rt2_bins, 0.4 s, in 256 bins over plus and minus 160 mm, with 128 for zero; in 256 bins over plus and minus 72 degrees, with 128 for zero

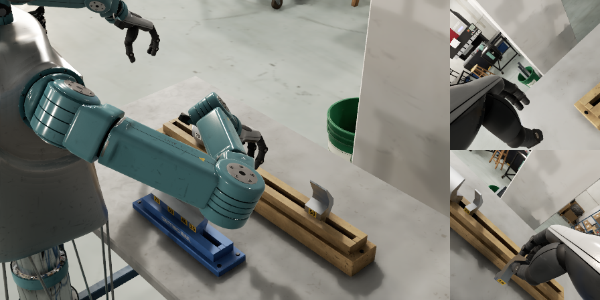R 454 -165 182, 2 0 -100, 99 12 2, 14, tips 22 39 123, 23 65 124, 4 72 125. L 486 356 243, 0 0 -100, -99 -12 0, 50, tips 15 -14 124, 21 -79 125, 4 -79 125. Base. Camera -308 -1203 1111, 47 68 -57, 82 -57 -1

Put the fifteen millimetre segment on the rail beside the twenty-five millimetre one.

0 69 113 104 128 127 128 255 128 128 128 128 128 128 128 128 128 128 128 128 128 128 128 123 128 128 128 128 128 128 128 128 128 128 128 128
